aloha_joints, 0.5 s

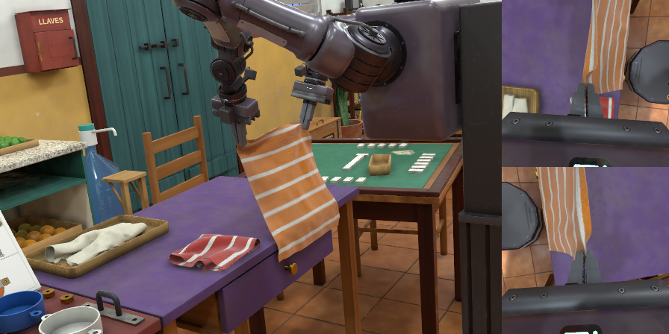R joints 124 65 -123 113 -61 16 -132, 487 -233 1029, 19 31 -93, 98 1 20, 3. L joints 130 37 -126 115 -45 16 -101, 485 72 1051, 20 -32 -93, -98 -1 -20, 2. Torso joints 753. Base. Camera -427 1213 1341, 60 -77 -24, -80 -59 -11
[2.261, 0.644, -2.205, 2.014, -0.789, 0.279, -1.758, 0.02, 2.162, 1.126, -2.147, 1.978, -1.067, 0.277, -2.296, 0.02, 0.753, 0.000, 0.000, 0.000]

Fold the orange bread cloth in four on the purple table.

[2.157, 0.549, -2.226, 1.785, -0.752, 0.344, -1.855, 0.00, 2.054, 0.972, -2.140, 1.753, -0.999, 0.335, -2.347, 0.01, 0.754, 0.000, 0.000, 0.000]
